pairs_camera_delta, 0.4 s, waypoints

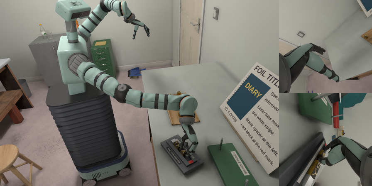R 190 247 785, -38 88 29, 45 45 -77, 13, tips 12 22 104, 13 59 105, 6 36 62. L 10 -365 1191, 10 82 56, -95 24 -18, 81, tips 13 10 103, 18 -89 104, 3 -90 105. Base. Camera 1554, -10 -82 -56

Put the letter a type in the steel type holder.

R: position x=-1 y=-40 z=+0 rotation rx=+0.3 ry=+0.0 rz=-0.3 grip=+18 thumb thumb_x=+0 thumb_y=-17 thumb_z=+1 index index_x=+0 index_y=+1 index_z=+0 middle middle_x=+0 middle_y=+0 middle_z=+0 | L: position x=+0 y=-1 z=+0 rotation rx=-0.1 ry=+0.1 rz=-0.1 | base forward=+0 left=+0 turn_left=+0.0
